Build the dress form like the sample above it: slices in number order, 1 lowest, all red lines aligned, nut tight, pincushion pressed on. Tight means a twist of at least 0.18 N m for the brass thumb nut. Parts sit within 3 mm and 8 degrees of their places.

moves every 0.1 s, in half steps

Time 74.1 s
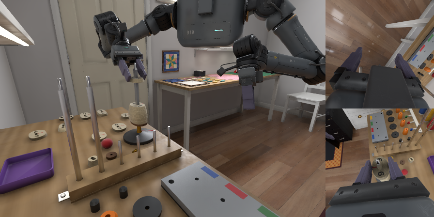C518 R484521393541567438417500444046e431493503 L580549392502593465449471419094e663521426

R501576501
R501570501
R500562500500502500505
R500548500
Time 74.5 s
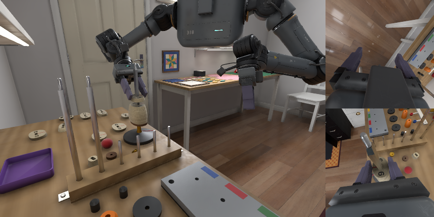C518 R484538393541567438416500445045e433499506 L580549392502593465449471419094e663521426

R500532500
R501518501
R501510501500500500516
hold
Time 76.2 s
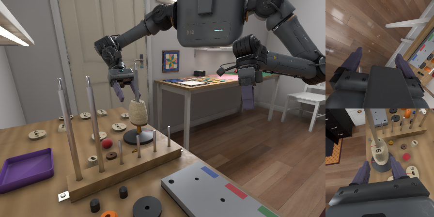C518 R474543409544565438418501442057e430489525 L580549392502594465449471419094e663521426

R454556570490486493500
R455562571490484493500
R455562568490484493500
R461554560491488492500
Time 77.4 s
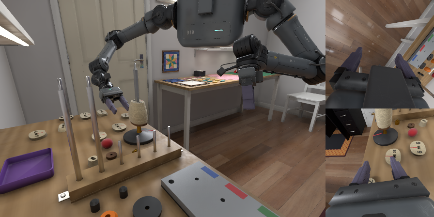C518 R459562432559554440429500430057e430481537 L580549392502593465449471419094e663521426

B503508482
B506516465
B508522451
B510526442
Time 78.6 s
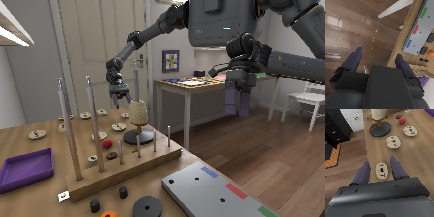C518 R459562449540554426412500453057e460481558 L564549377492593465428471437094e653521387

hold
R501504499
R503528497500498500500
R504552496
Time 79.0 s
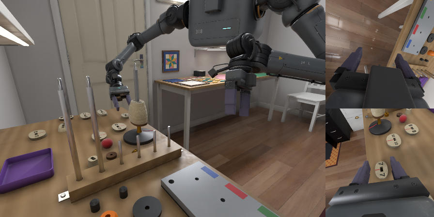C518 R459566448541555427412500452057e460484557 L564549377492593465428471437094e653521387

R506552494
R503540497500500500495
R499526501
R499512501
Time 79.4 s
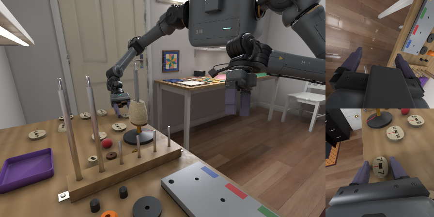C518 R459574448541554426412500452056e462490554 L564549376492593465428471437094e653521387

R500504500
hold
R500504500500500500495
hold
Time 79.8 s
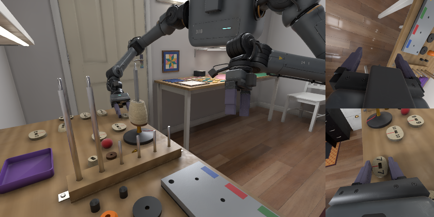C518 R459574448541554426412500452048e462491554 L564549377492593465428471437094e653521387

R501504499501500501495
hold
R501504499501500501495
hold
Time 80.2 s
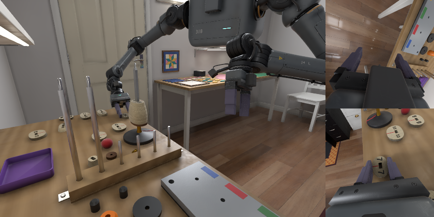C518 R459574448541554427413500451041e462490553 L564549377492593465428471437094e653521387

R500504500500500500495
hold
hold
R503468494
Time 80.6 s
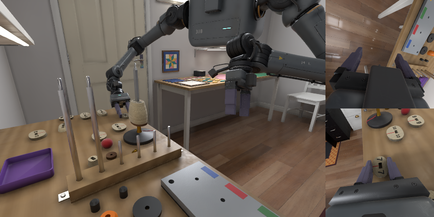C518 R459574448541554426413500451041e462491553 L564549376492593465428471437094e653521387

R507430487
R510412470500498500500
R517414455500496500500
R522416443
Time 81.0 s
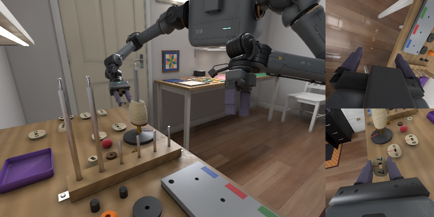C518 R462555440542555427413500450041e459484555 L564549377492593465428471437094e653521387

R525420443500496500500
R524420445
R522418443499498499500
R524418442499496499500
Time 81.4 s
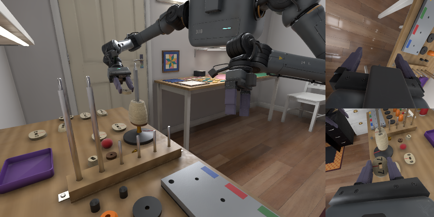C518 R467537427543554428414500448041e457484550 L564549377492593465428471437094e653521387

R524420442
R524420442500496500500
R524420442
R524420442500496500500
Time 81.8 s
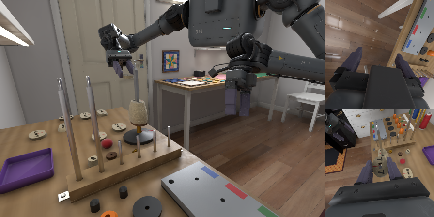C518 R473519414545554429416500446041e453488539 L564549376492593465428471437094e653521387

R524422445
R519432452499498499500
R514448463499498499500
R510470479
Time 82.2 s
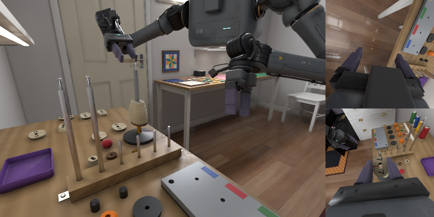C518 R476505405547554430417500445041e449488526 L564549376492593465428471437094e653521387

R504486490
hold
R500498500
hold
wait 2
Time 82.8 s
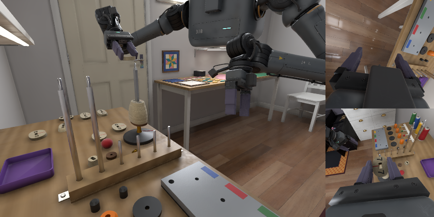C518 R477504404547554430417500445041e448488524 L564549376492593465428471437094e653521387

R518502473
R535502447
R535500445
R524502462501500501500
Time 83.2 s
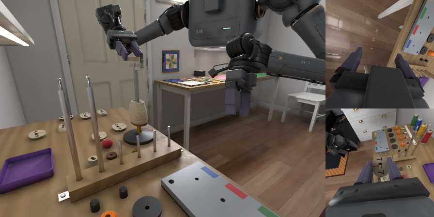C518 R482505395547554430417500445041e448491514 L564549376492593465428471437094e653521387

R511502483
R503504497
R499514501
R500524500
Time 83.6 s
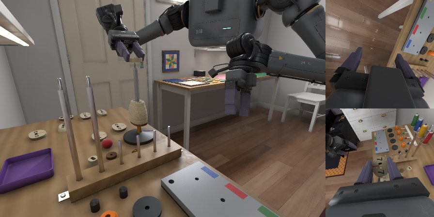C518 R484506393547554430417500445041e449492512 L564549376492593465428471437094e653521387

R500530500
R500532500
R500538500
R501548501
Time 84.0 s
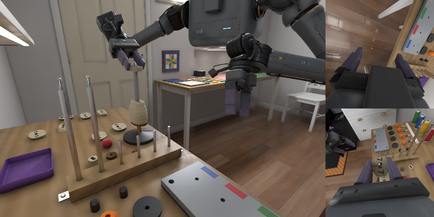C518 R484514393547554430417500445041e450494513 L564549376492593465428471437094e653521387

R500560500
R500574500
R500576500
R500570500
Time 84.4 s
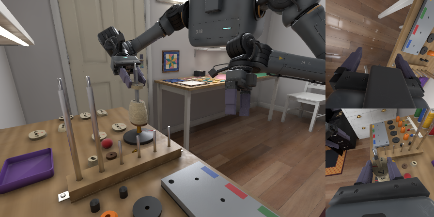C518 R484529393547554430417500444041e453499515 L564549376492593465428471437094e653521387

R500556500
R499540501
R499524501
R500514500500500500515
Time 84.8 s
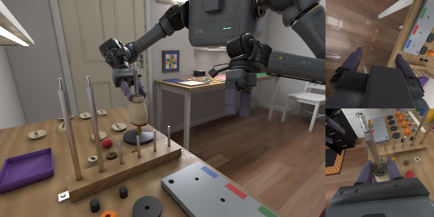C518 R484538393547554430417500444041e455503516 L564549376492593465428471437094e653521387

hold
hold
hold
hold
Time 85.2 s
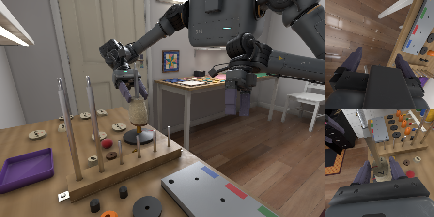C518 R484539393547554430417500444056e455503516 L564549376492593465428471437094e653521387

hold
hold
hold
R479492533
R455486563500502500504
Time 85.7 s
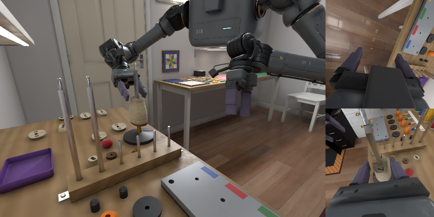C518 R481537398547554430417500445056e455502519 L564549376492593465428471437094e653521387

R434494567501514501500e501476576
R420506556501530501500
R411518542504544501500
R404526535504552501500
